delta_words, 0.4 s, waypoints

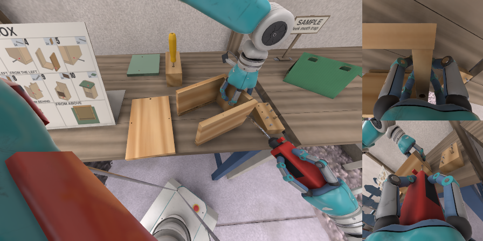R 285 316 105, -44 -2 90, 0 100 2, 34, tips 0 -24 122, 22 0 122, 0 23 122, -25 0 122. L 179 310 309, -2 100 1, 30 0 95, 17, tips 0 16 121, 14 0 122, 0 -14 122, -18 0 122. Base. Head 35 55. Camera 1225, 0 82 57, 100 0 0

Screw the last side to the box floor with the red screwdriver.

R left 4 up 2 away 6 tipnear 1 close 14t500539470i454501452m498452450r550501448 L right 4 up 1 near 8 cw 1 tipright 1 close 14t500466468i457500446m500544443r546500445 B500500500 E498499
